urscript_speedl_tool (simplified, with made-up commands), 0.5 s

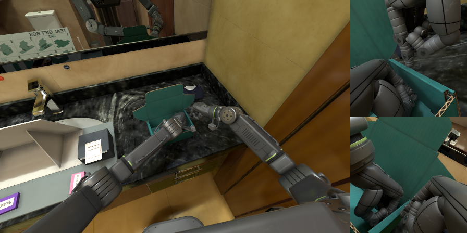R 75 561 452, -44 89 15, -58 -41 70, 0, tips 17 37 67, 15 39 104, 5 37 62, -9 34 56, -18 32 50. L 51 618 446, 33 93 18, 3 18 -98, 0, tips 18 -37 68, 15 -39 104, 5 -37 63, -8 -34 56, -19 -33 50. Base. Head -10 51. Camera 638, 0 78 63, 100 0 0

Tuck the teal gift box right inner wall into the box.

right: speedl(in_tool([-0.001, -0.001, -0.002, 0.00, 0.00, 0.00]), a=5)
right: rq_move(255)
right: set_thumb([0.000, 0.000, 0.000])
right: set_index([0.000, 0.002, 0.002])
right: set_middle([0.000, 0.000, 0.000])
right: set_ring([0.000, 0.000, 0.000])
right: set_little([0.000, 0.000, 0.000])
left: speedl(in_tool([-0.008, 0.003, 0.022, 0.00, 0.00, 0.00]), a=5)
left: rq_move(255)
left: set_thumb([0.000, 0.000, 0.000])
left: set_index([-0.001, -0.002, 0.001])
left: set_middle([0.000, 0.000, 0.000])
left: set_ring([0.000, 0.000, 0.000])
left: set_little([0.000, 0.000, 0.000])
set_base([0.000, 0.000, 0.000])
set_head([0.00, 0.00])
